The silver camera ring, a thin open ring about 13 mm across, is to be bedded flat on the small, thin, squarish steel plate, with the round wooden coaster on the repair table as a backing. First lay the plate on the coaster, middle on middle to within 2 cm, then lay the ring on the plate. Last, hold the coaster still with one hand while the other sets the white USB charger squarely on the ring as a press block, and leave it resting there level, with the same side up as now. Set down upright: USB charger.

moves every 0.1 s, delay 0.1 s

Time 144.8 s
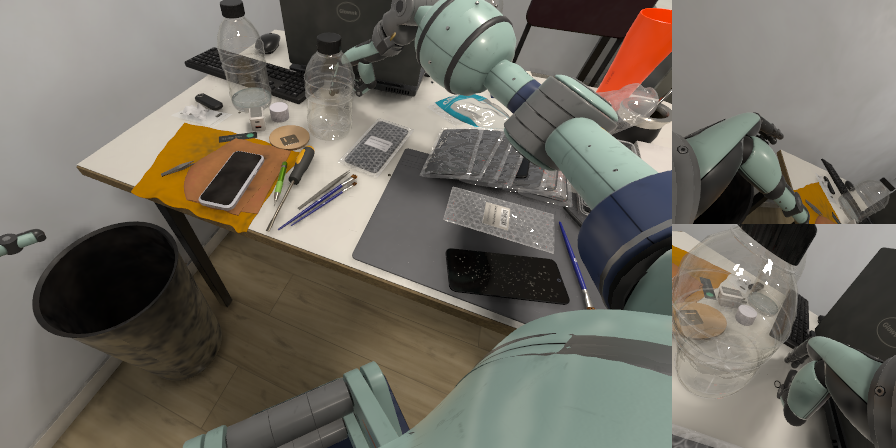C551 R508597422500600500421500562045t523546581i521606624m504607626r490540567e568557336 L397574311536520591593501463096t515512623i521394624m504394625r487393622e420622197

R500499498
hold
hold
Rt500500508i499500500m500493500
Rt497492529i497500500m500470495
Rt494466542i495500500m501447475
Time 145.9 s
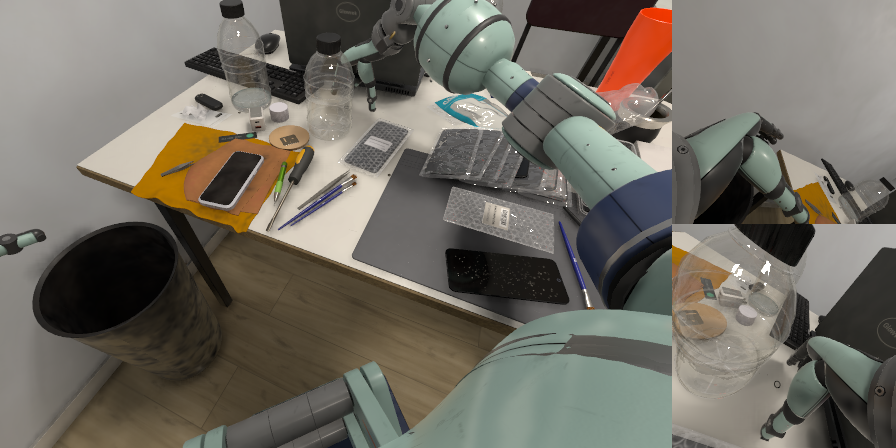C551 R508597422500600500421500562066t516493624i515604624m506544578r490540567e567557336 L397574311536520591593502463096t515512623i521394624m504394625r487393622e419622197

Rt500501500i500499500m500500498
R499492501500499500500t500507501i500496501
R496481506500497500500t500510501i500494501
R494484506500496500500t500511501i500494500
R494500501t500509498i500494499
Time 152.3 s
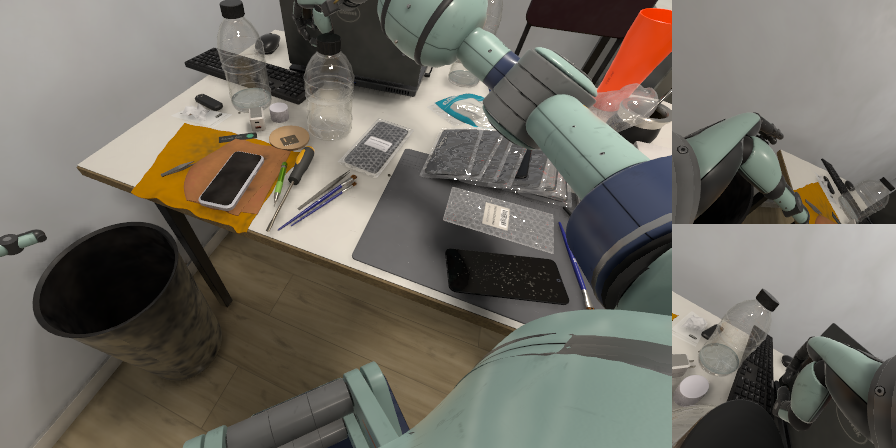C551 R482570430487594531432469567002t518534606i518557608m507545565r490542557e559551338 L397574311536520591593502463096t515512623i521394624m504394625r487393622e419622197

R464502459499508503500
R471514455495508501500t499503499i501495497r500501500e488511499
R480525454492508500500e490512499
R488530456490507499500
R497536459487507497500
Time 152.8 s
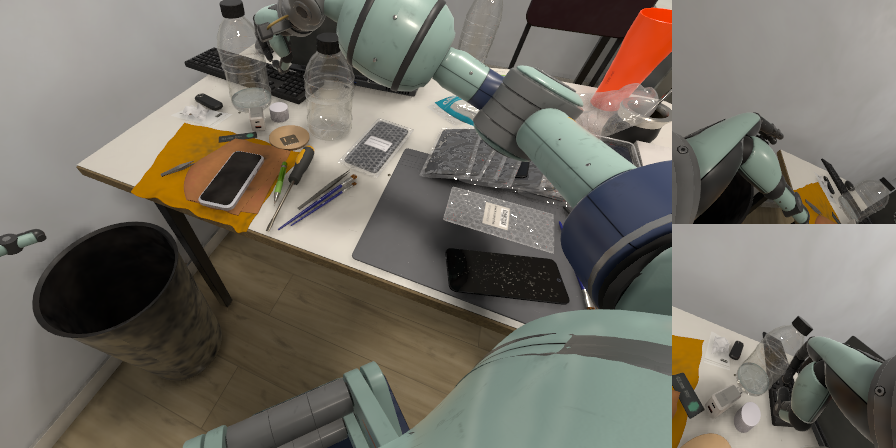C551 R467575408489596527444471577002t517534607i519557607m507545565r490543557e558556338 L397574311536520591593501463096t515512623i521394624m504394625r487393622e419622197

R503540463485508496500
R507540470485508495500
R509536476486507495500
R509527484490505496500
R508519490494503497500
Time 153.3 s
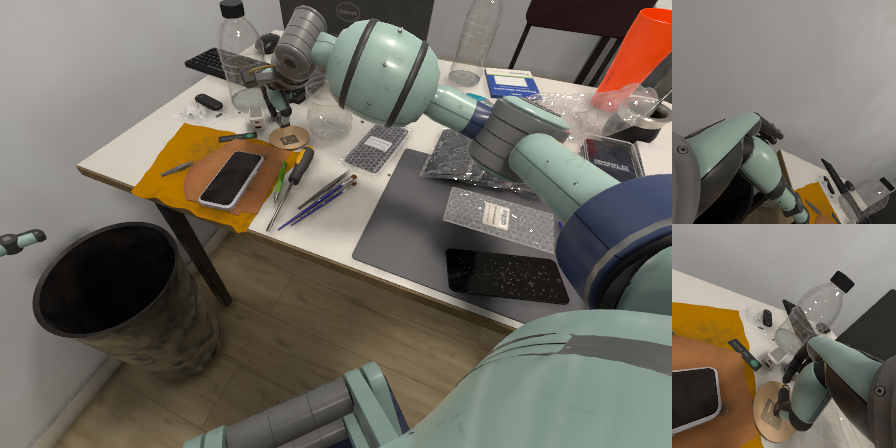C551 R469595392498600504454495588002t517533607i519557607m507545565r490543557e558564336 L397574311536520591593502463096t515512623i521394624m504394625r487393622e419622197

R506511495497501499500
R503505497498500499500
R502501498
hold
hold
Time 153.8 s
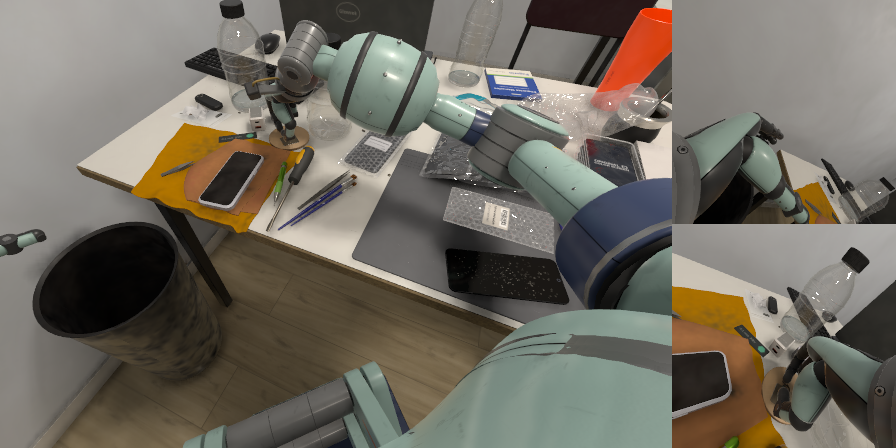C551 R471600390500600500455500589002t517533607i519557607m507545565r490543557e558566335 L397574311536520591593502463096t515512623i521394624m504394625r487393622e419622197

hold
hold
Rt501505498i501497499
R500498499
hold
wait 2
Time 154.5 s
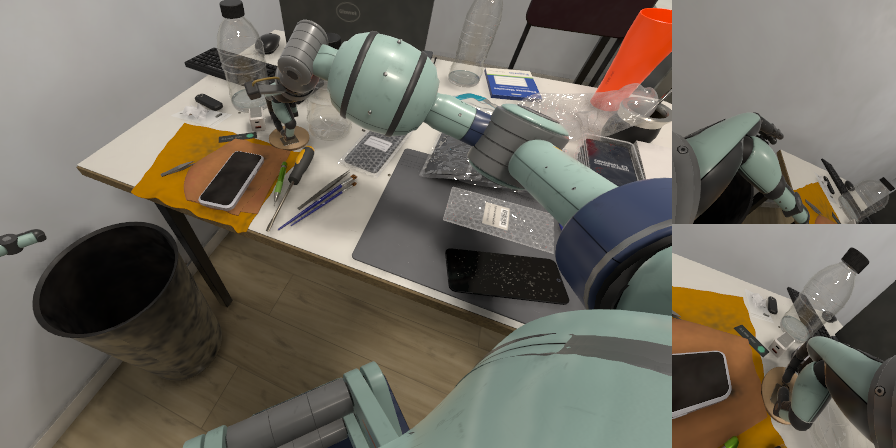C551 R471599390500600500455500589002t518534607i519557608m507545565r490543557e558566335 L397574311536520591593502463096t515512623i521394624m504394625r487393622e419622197

R503504498500500501500
R506510498500501501500
R506511498
R502507498
R500503499
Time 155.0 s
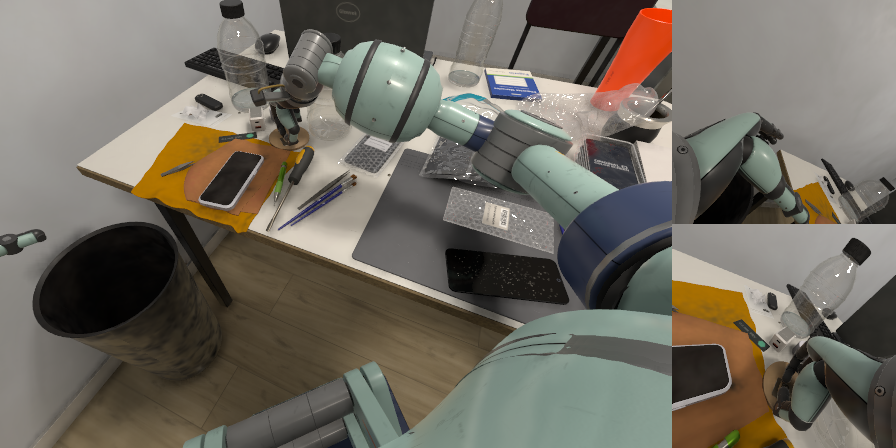C551 R472603390500600500456500590002t518534607i519557608m507545565r490543557e560568334 L397574311536520591593502463096t515512623i521394624m504394625r487393622e419622197

R500501499
hold
hold
hold
hold
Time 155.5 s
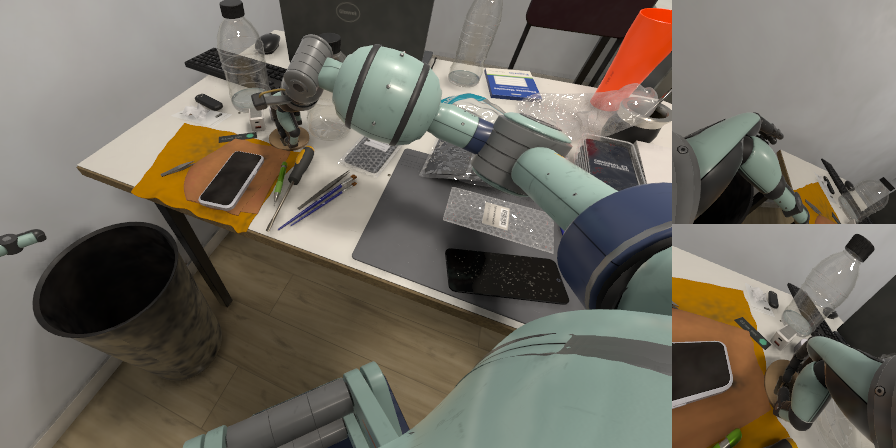C551 R472604390500600500456500590002t518534607i519557608m507545565r490543557e560568334 L397574311536520591593502463096t515512623i521394624m504394625r487393622e419622197

R501501499
hold
hold
hold
R501500498t501503499
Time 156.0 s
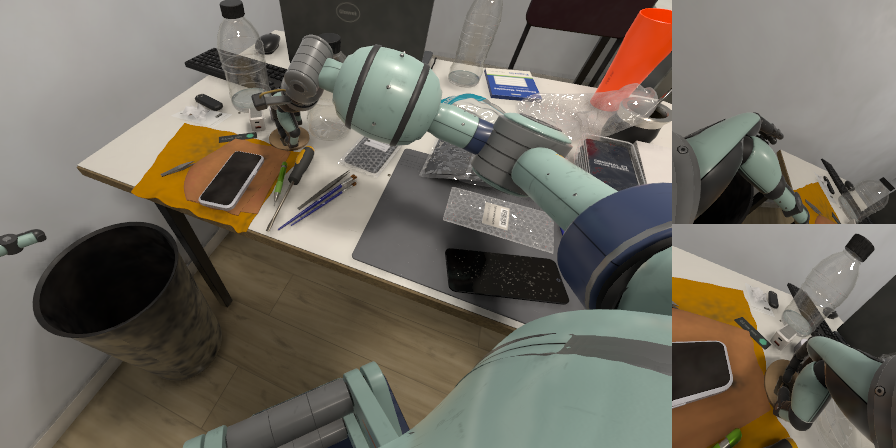C551 R472604390500600500456500590002t518534607i519557608m507545565r490543557e560568334 L397574311536520591593502463096t515512623i521394624m504394625r487393622e419622197

R501499498t500501500i500499500e494498501
Rt500499500i500501500e494498501
hold
Rt500498500i500502500
hold
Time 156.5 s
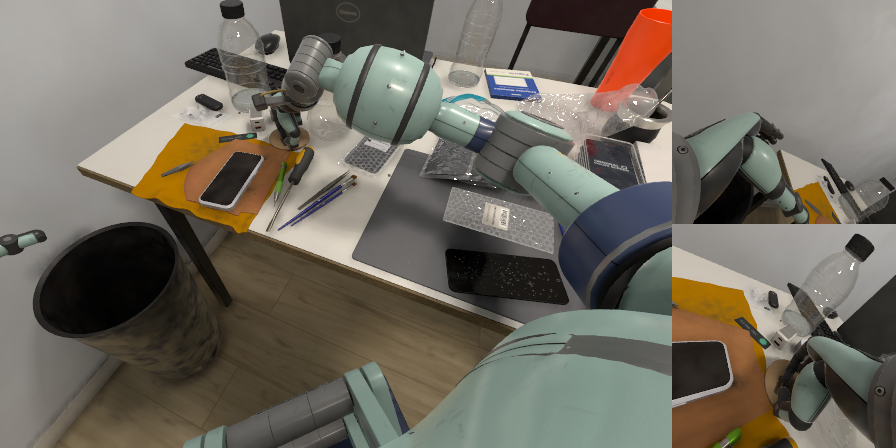C551 R473604390500600500456500590003t518533607i519558608m507545565r490543557e560568334 L397574311536520591593502463096t515512623i521394624m504394625r487393622e420622197

Rt500497500i500503500
Rt500497500i500503500
R500499499i500503500
R499495499501499500500
R498490498501498499500i499501500
R496486498503493498500t500501500i499501500m500499503r500499503
R493484497505489496500t500502500m500499506r500499505
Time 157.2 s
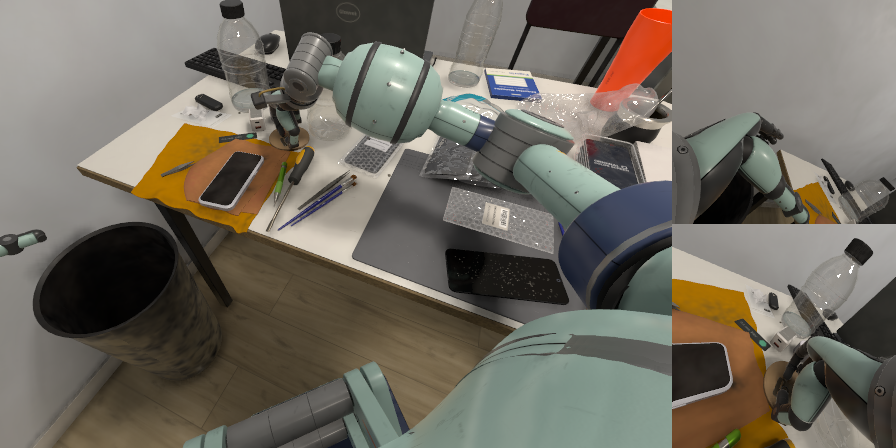C551 R472602390500600501454500589008t518530607i519562608m507545565r490543557e560567334 L397574311536520591593502463096t515512623i521394624m504394625r487393622e420622197

R490485498507487495500m500499507r500499505
R488486499507486494500m500500506r500499505
R487487500507486494500r500499504
R487487500506486495500i500499500r500499503
R488489499506487495500
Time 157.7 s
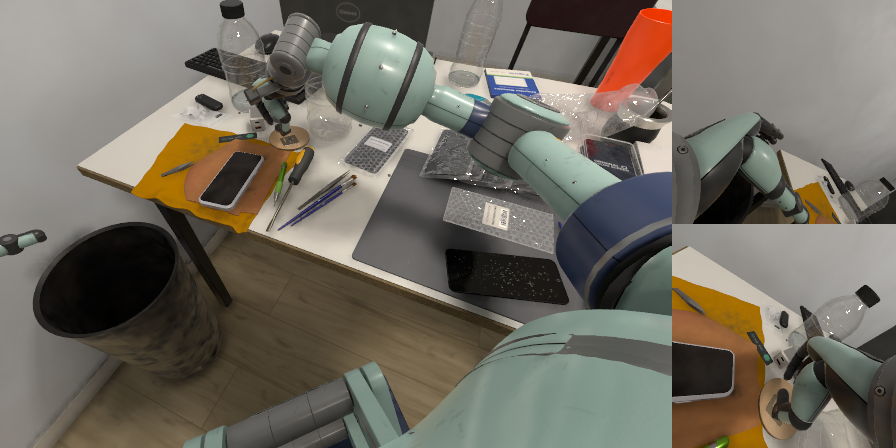C551 R467595390508599512435496576006t518532607i518563608m507543573r490541565e557562336 L397574311536520591593502463096t515512623i521394624m504394625r487393622e420622197

R489490499506488496500
R492493499504492497500m500500501
R496495499502496498500
R499498499
hold
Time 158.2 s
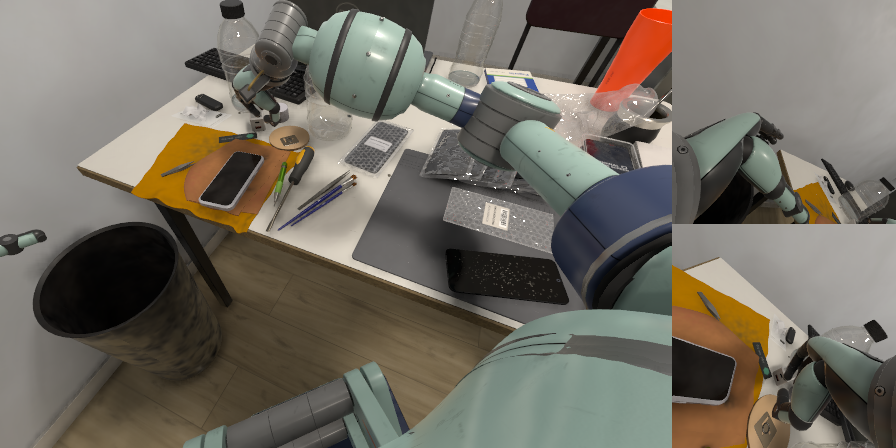C551 R462591391512597522423495563006t518532607i518562608m507543574r490540566e553559337 L397574311536520591593502463096t515512623i521394624m504394625r487393622e420622197

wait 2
Rt500499501i499502502
Rt500492509i499510511m499501510
Rt500478517i499525517m498509531
Rt499465515i502535513m498542547
Rt499470508i505531504m500555538
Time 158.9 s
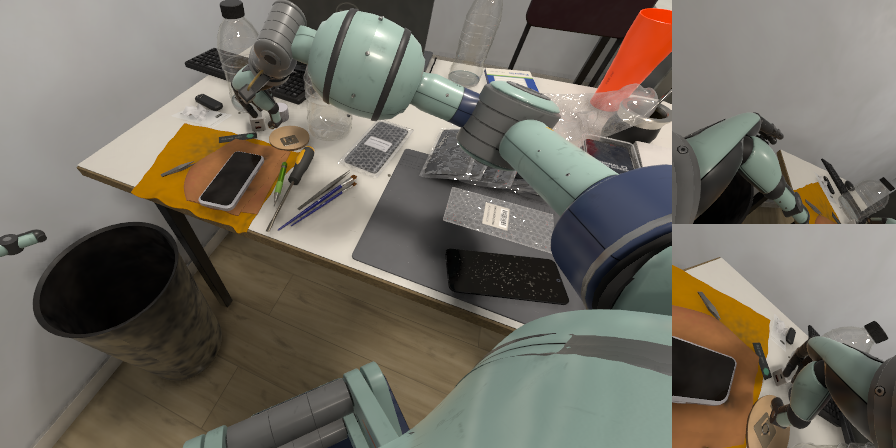C551 R462591391512597522423495563032t518517621i517581624m505547598r490540566e553559337 L397574311536520591593502463096t515512623i521394624m504394625r487393622e420622197

Rt498479500i506517499m502548517
Rt498490498i505506499m502526502
Rm501511499
hold
Lt501500500i500499500
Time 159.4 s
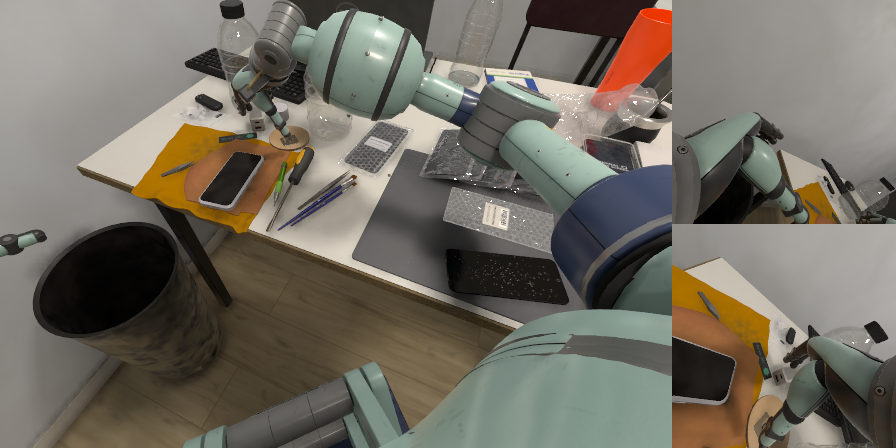C551 R462591391512597522423495563096t515488623i524605625m506605625r490540566e553559337 L397574311536520591593502463096t515512623i521394624m504394625r487393622e420622197

Lt520488503i501493497m500496500r500499500
Lt550458495i502483492m500486497r499491497
Lt558429477i504469479m500466488r498484494
Lt532413458i504471478m500466485r496471483
Lt492424457i503481484m500473483
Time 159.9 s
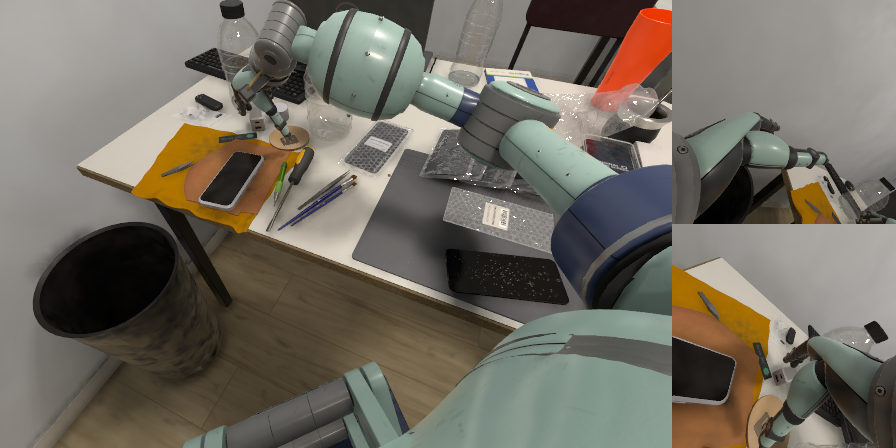C551 R462591391512597522423495563096t515488623i524605625m506606625r490540566e553559337 L397574311536520591593501463074t575459611i524372612m504368619r486380617e420622197

Li502491491m501486488r498486489
Lt483481489i501497496r499495495
Lt495500501i496510509m500508507r499500500
Lt496514510i491540523m499547522r500523514
Lt489529513i491570523m500591505r504574512
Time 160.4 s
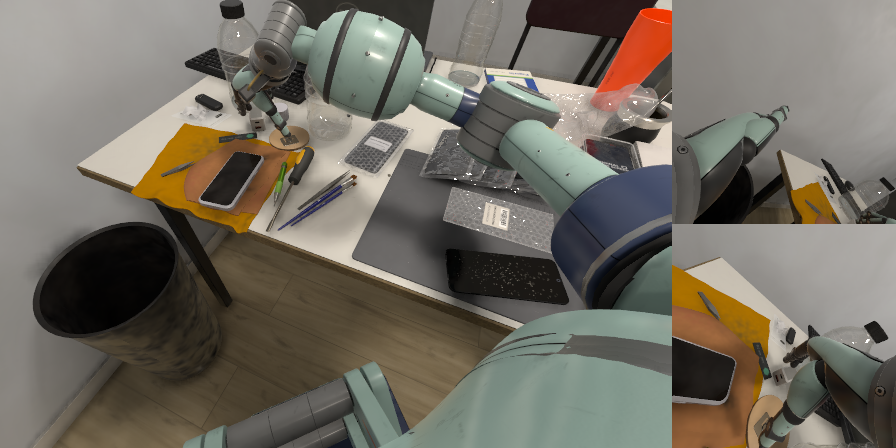C551 R462591391512597522423495563096t515488623i524605625m506606625r490540566e553559337 L397574311536520591593502463023t558400578i523369609m504355610r483362604e420622197

Lt477540507i496571510m502591465r507593475
Lt470541495i500544499m502555449r506567449
Lt478529493i501517497r503524454
Lt487517496i500505499
Lt495505497i500506499
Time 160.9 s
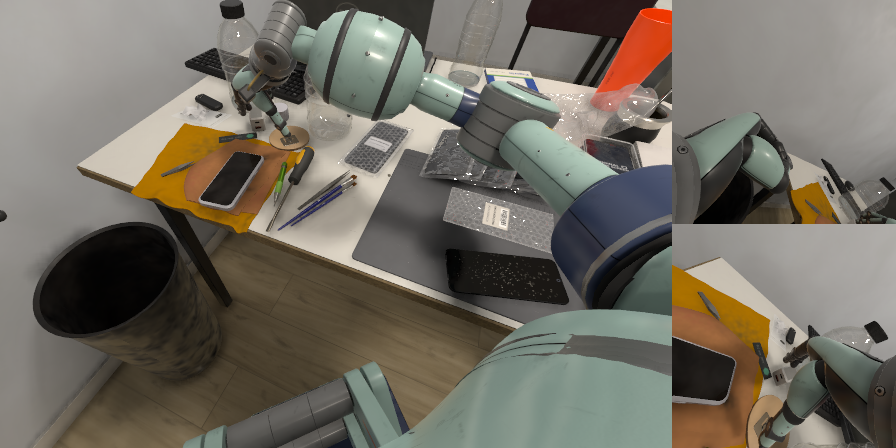C551 R462591391512597522423495563096t515488623i524605625m506606625r490540566e553559337 L397574311536520591593502463000t526451582i517446626m506456576r490460569e420622197

Rt500505501i500499500m500499500 Lt497503498
R500494499501496499500t500508501i500495501m500496500 L502495504501505504500
R499488500504492497500t500510501i500493500m500492500 L504489511501511509500
R497485503506488496500t500510500i500493499m500490500 L506486516502514512500
R496486504507486495500t500511500i500494499m500490500 L507485517502515512500
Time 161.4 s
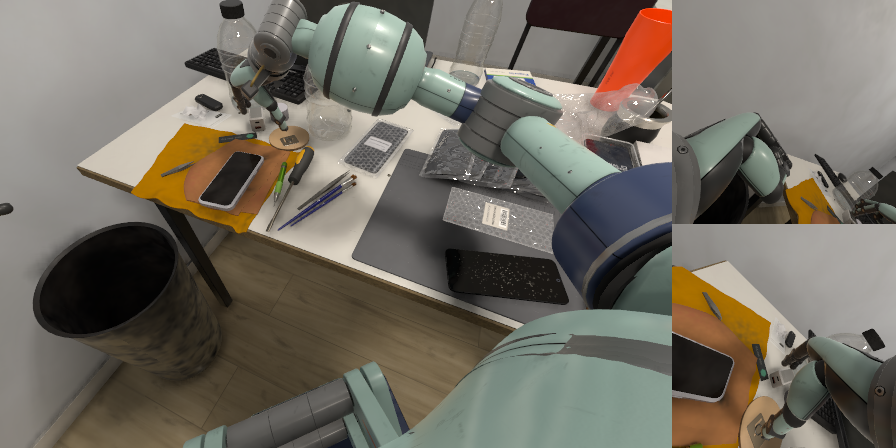C551 R462588392513596526418495557085t515498624i524596627m506600625r490540566e553558337 L399571314543522587588509454000t522456580i517453624m506457575r490460567e413620197

R496488506507485494500t500511500i500494499m500490500 L510486519502516512500
R495490507507485494500t500511500i500492500m500489500 L511486520502516512500
R494491508507485494500t500511500i500490500m500489500 L511487521502516512500
R494493508507485494500t500510500i500489500m500489500e488491501 L512487523502516513500
R495493508507485494500t500503500i500489500m500490500 L514487524502516513500
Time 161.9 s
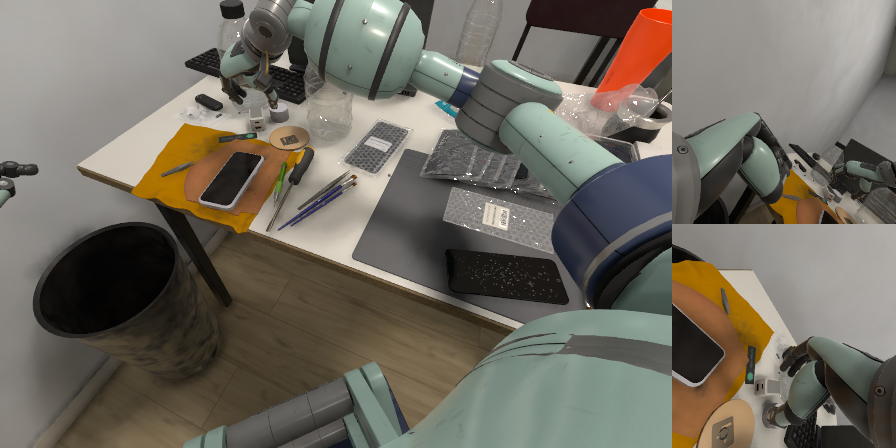C551 R459583397513590541405499532053t515515624i524583625m506583625r490540566e551554338 L405565325561531573568529432000t521456580i517453624m506457575r490460567e392608203

R495493509507485494500t500502500i500495500m500495500 L515488526502516512500
R494496509507485494500t500499500i500499500m500499500 L516489527502515512500
R494499509507485495500t500509499i500496499m500496499r500500499 L518490529502515512500
R495504507507485495500t500501500i500498500m500498500r500500501 L522492532502516513500
R497509505507485494500t500503500i500498500m500498500r500500501 L525493536502516513500
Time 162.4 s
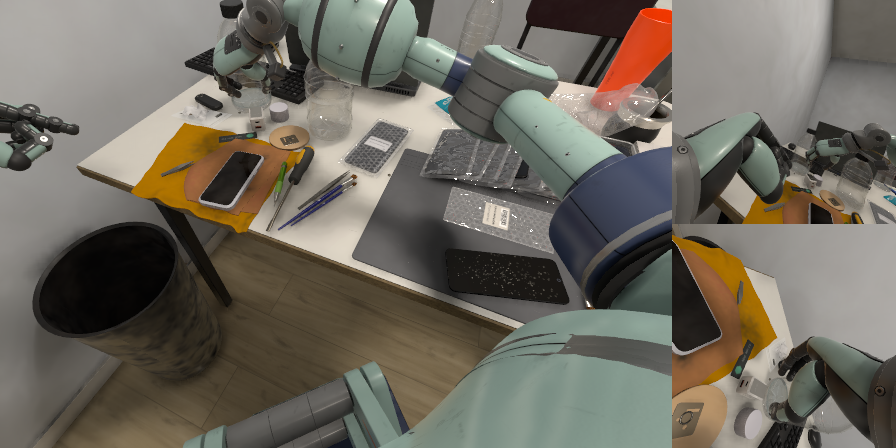C551 R455581403509583555400507506038t515521624i524574625m506574625r490540566e548550339 L413560339570544556538543418000t521456580i517453624m506457575r490460567e377593219

R499513501506488495500t500497500i500501500m500501500 L529496540502516512500
R500513499504492497500m500501500 L533500543502515512500
R501510498502496499500r500500499 L534504542502513511500
R501505499 L533508538502511508500
R501502498 L527510528502507506500
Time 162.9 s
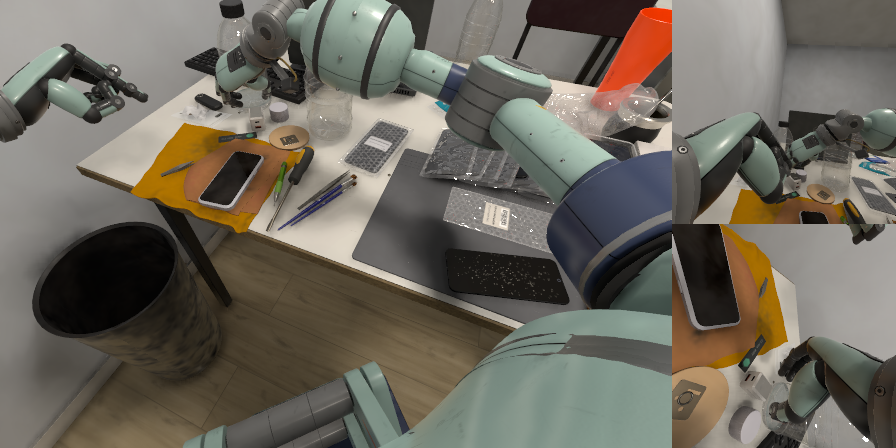C551 R454587404504578563401513491040t515519624i524574625m506574625r490540566e547552338 L427561360572557539507550414000t521456580i517453624m506457575r490460567e380586246

L520510518501504504500
L512506509
L507503504500501501500
hold
hold
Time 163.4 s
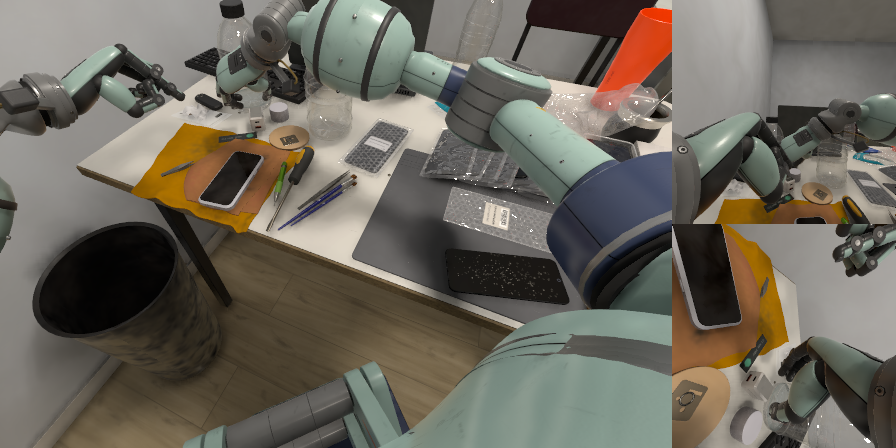C551 R454588404504578563401513491040t515519624i524575625m506575625r490540566e547553338 L435565368572561535499551414000t521456580i517453624m506457575r490460567e387585256

L501499499
hold
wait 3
R501498498 L501498497
hold
hold
